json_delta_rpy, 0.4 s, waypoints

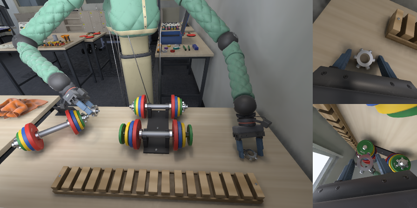R 637 -316 954, 60 60 -53, -77 25 -58, 58. L 960 306 818, 64 -11 -76, -16 -99 0, 74. Base. Camera 1212 -159 1365, -78 19 -59, 26 96 -3

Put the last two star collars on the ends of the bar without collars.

{"right": {"position": {"x": 0.1, "y": 0.1, "z": 0.3}, "rotation": {"roll": 0.1, "pitch": 0.0, "yaw": 0.0}, "grip": 0.44}, "left": {"position": {"x": 0.1, "y": 0.7, "z": 0.4}, "grip": 0.34}}
